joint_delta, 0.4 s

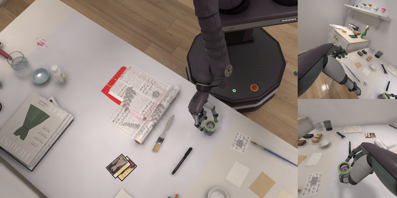R joints 12 33 -2 119 29 -34 18, 619 -334 818, 54 33 -78, 51 -86 -1, 27, tips 15 10 140, 15 70 140, 7 35 77, -9 32 68, -22 32 61. L joints -31 18 -11 126 18 -21 35, 603 16 1021, 34 -74 -58, -91 -42 -1, 114, tips 15 24 137, 21 -109 141, 4 -109 141, -13 -110 136, -28 -111 118. Torso joints 491. Camera 1136 -549 2209, -44 -1 -90, 12 99 -7

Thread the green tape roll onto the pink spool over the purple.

R508513504497489491508498t500502500i500499500m500500500r500500500l500500500
